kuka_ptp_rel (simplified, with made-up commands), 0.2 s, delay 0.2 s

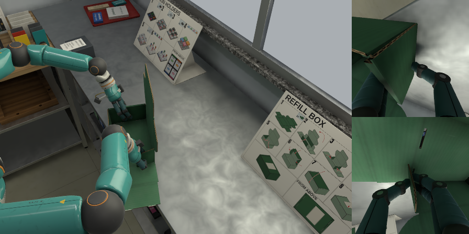R joints 113 60 -92 106 71 -60 -3, 586 -114 42, 39 11 -91, 12 98 17, 0, tips 0 -6 143, 12 8 146, -12 8 147. L joints 97 60 -73 80 102 -54 -74, 641 129 32, 20 -46 -86, 39 85 -36, 4, tips 0 9 143, 12 -11 146, -12 -13 147. Torso joints 387. Base. Camera 334 -738 948, 37 59 -72, 84 -54 0

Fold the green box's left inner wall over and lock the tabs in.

R: PTP_REL {A1 -0.83, A2 0.47, A3 0.11, A4 -1.45, A5 1.46, A6 2.09, A7 -6.70}
R: GRIP(0.1)
L: PTP_REL {A1 1.89, A2 1.74, A3 -3.21, A4 6.89, A5 -8.15, A6 0.74, A7 13.82}
L: GRIP(0.0)
SET_torso({t1 1.9})
